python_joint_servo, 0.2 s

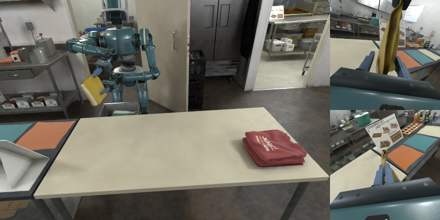R joints 99 11 -103 94 38 -108 -68, 579 -89 1103, 76 -52 -40, -57 -82 0, 4. L joints 41 12 -67 92 -30 -40 71, 576 -88 985, 88 -47 -8, -47 -88 0, 57. Torso joints 423. Base. Camera 1708 356 1524, -85 0 -53, 2 100 -5
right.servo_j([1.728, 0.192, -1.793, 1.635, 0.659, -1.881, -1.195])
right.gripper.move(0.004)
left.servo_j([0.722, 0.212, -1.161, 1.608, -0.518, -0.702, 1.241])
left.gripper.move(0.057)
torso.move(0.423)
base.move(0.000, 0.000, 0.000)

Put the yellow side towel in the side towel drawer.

right.servo_j([1.728, 0.193, -1.793, 1.635, 0.658, -1.880, -1.196])
right.gripper.move(0.000)
left.servo_j([0.725, 0.211, -1.164, 1.608, -0.513, -0.706, 1.236])
